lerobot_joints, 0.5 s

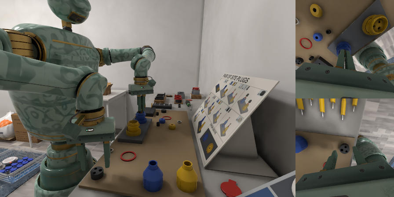R joints 101 72 -111 131 102 -88 157, 369 -303 49, 1 0 -100, -94 -34 -1, 49. L joints 107 22 -106 113 117 -90 62, 410 53 98, 0 0 -100, -82 -57 0, 5. Torso joints 272. Camera 572 -614 303, -19 96 -22, 98 19 -1
{"right_j1.pos": 101.1, "right_j2.pos": 71.8, "right_j3.pos": -111.4, "right_j4.pos": 130.7, "right_j5.pos": 101.9, "right_j6.pos": -88.2, "right_j7.pos": 156.9, "right_grip.pos": 44, "left_j1.pos": 107.2, "left_j2.pos": 22.0, "left_j3.pos": -105.7, "left_j4.pos": 113.5, "left_j5.pos": 117.3, "left_j6.pos": -89.9, "left_j7.pos": 61.9, "left_grip.pos": 5, "t1.pos": 271.9}

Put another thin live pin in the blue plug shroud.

{"right_j1.pos": 101.1, "right_j2.pos": 71.7, "right_j3.pos": -111.4, "right_j4.pos": 130.7, "right_j5.pos": 101.9, "right_j6.pos": -88.2, "right_j7.pos": 156.9, "right_grip.pos": 44, "left_j1.pos": 106.4, "left_j2.pos": 21.8, "left_j3.pos": -106.2, "left_j4.pos": 113.4, "left_j5.pos": 115.8, "left_j6.pos": -89.4, "left_j7.pos": 62.5, "left_grip.pos": 0, "t1.pos": 271.9}
